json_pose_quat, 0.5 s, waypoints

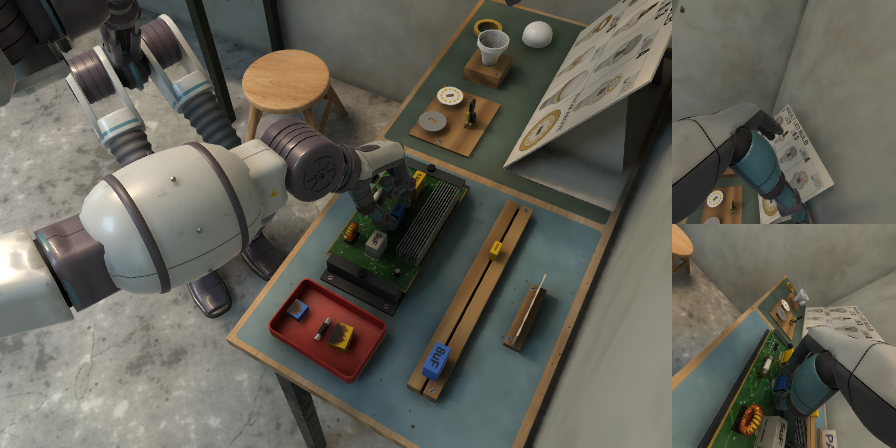R 580 162 57, 35 17 -92, -34 94 5, 12, tips 20 36 152, 23 82 154, 9 56 78. L 560 393 370, 71 28 -65, 37 -93 0, 119, tips 21 13 152, 30 -130 154, 6 -130 154. Base. Camera 973 -188 784, -49 29 -82, 59 80 -6
{"right": {"position": [0.580, 0.162, 0.057], "rotation": [0.192, -0.163, 0.966, 0.057], "gripper": 0.012, "thumb": [0.020, 0.036, 0.152], "index": [0.023, 0.082, 0.154], "middle": [0.009, 0.056, 0.078]}, "left": {"position": [0.560, 0.393, 0.370], "rotation": [0.078, -0.893, -0.169, -0.410], "gripper": 0.119, "thumb": [0.021, 0.013, 0.152], "index": [0.030, -0.130, 0.154], "middle": [0.006, -0.130, 0.154]}, "base": [0.000, 0.000, 0.000]}

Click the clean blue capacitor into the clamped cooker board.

{"right": {"position": [0.581, 0.158, 0.091], "rotation": [0.188, -0.162, 0.967, 0.062], "gripper": 0.024, "thumb": [0.021, 0.026, 0.153], "index": [0.022, 0.090, 0.154], "middle": [0.009, 0.055, 0.085]}, "left": {"rotation": [0.079, -0.894, -0.169, -0.407]}}
